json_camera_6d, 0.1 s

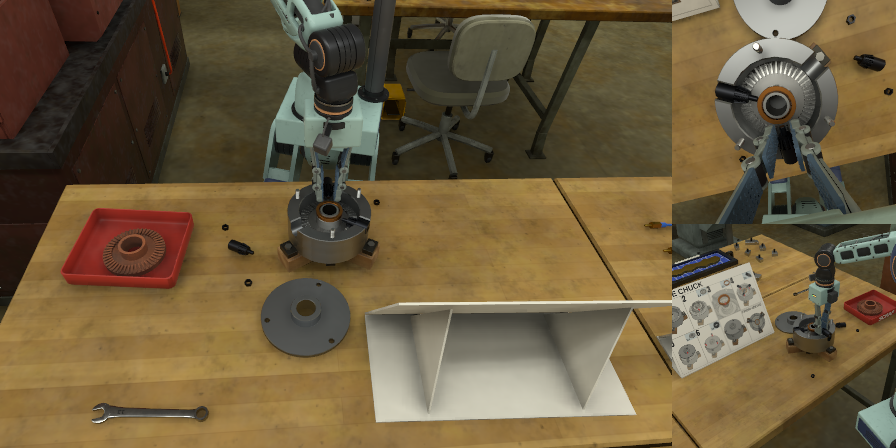R -14 -66 879, -5 68 73, -100 2 -9, 21. Base. Camera 1583, 6 -68 -73
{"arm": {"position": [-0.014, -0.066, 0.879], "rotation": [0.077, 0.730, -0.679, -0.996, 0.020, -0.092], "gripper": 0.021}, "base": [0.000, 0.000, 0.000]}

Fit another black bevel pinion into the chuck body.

{"arm": {"position": [-0.015, -0.063, 0.883], "rotation": [0.077, 0.730, -0.679, -0.996, 0.020, -0.091], "gripper": 0.000}, "base": [0.000, 0.000, 0.000]}
